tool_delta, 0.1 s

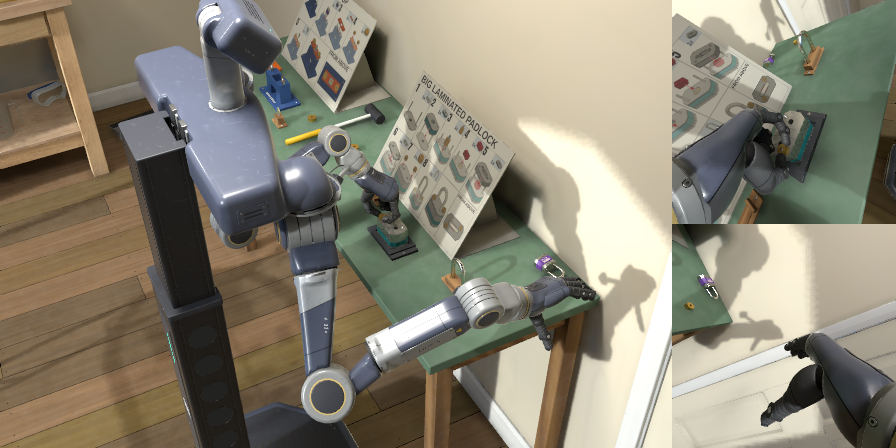R 372 1163 1080, 57 82 -5, 59 -37 71, 96, tips 15 -12 123, 21 106 124, 4 106 125, -13 107 122, -28 104 102. L 47 1293 1551, 0 100 1, -97 0 25, 0, tips 10 -36 107, 26 -56 109, 6 -44 69, -10 -42 62, -22 -40 56. Base. Camera 1346, -3 64 77, 100 5 0

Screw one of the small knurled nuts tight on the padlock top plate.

R500500500t500500500r500500500 L499499500500500500503t497502499i503498499m500500499r500500500l501500499 B500500500
